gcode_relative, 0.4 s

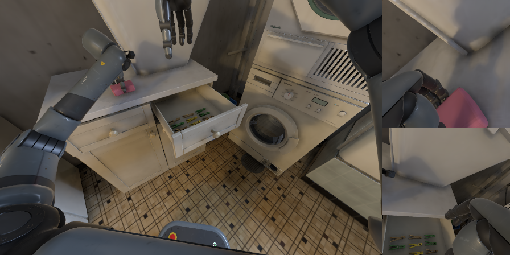R 513 104 419, 0 0 -100, 100 0 0, 96, tips 17 -13 122, 29 106 124, 6 107 125, -18 107 121. L 654 412 203, -1 1 -100, -79 -61 0, 48, tips 17 -10 124, 26 -76 125, 6 -74 125, -15 -70 122. Camera 129 10 522, 67 8 -74, 12 -99 0

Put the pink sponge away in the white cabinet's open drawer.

T1 G91 G1 X0.1 Y-0.2 Z0.0
T2 G91 G1 X0.2 Y-0.2 Z0.0 A0.0 B0.0 C0.0 S32.6
